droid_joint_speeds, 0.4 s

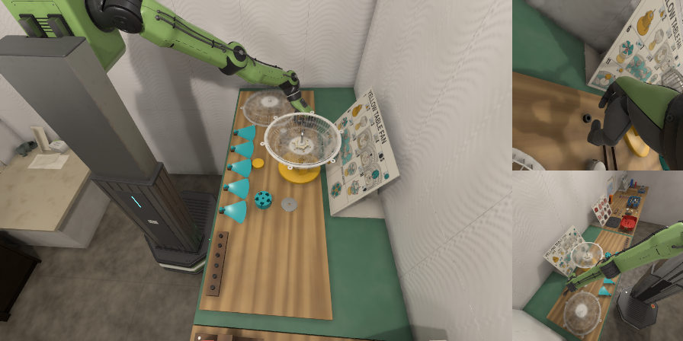R joints 25 42 17 -62 86, 269 -663 43, -20 9 -97, -43 -90 0, 15, tips 17 26 106, 17 69 108, 6 43 75, -10 40 66. Torso joints 929. Base. Camera -633 -660 887, 59 16 -79, 17 -98 -7

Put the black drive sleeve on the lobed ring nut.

[-0.02, 0.00, -0.03, 0.06, -0.02, 0.84, 0.000, 0.000, 0.000, 0.000, 0.000, 0.000, 0.000, 0.000, 0.000, 0.000, 0.000, 0.000, 0.000, 0.000, 0.000, 0.000]
